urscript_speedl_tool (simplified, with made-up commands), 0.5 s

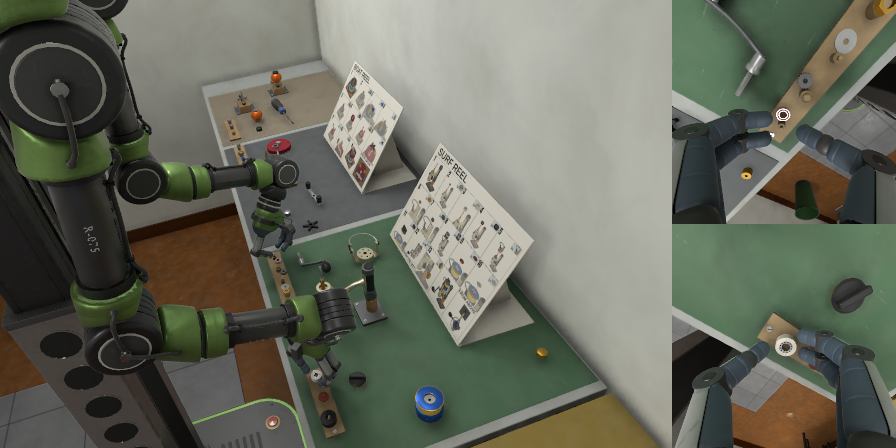R -138 907 642, 0 100 0, 85 0 -53, 30, tips 0 -24 145, 12 23 146, -12 23 146. L -256 902 1023, 1 100 0, -66 0 -75, 23, tips 0 21 129, 12 -19 131, -12 -19 131. Base. Camera 1725, -6 62 78, 99 10 0

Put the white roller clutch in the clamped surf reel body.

right: speedl(in_tool([-0.001, 0.000, 0.003, 0.00, 0.00, 0.00]), a=5)
right: rq_move(208)
right: set_thumb([0.000, 0.007, 0.001])
right: set_index([0.000, -0.010, 0.001])
right: set_middle([0.000, -0.010, 0.001])
left: speedl(in_tool([0.000, 0.000, 0.019, 0.00, -0.02, 0.00]), a=5)
left: rq_move(208)
left: set_thumb([0.000, 0.000, 0.000])
left: set_index([0.000, 0.000, 0.000])
left: set_middle([0.000, 0.000, 0.000])
set_base([0.000, 0.000, 0.000])
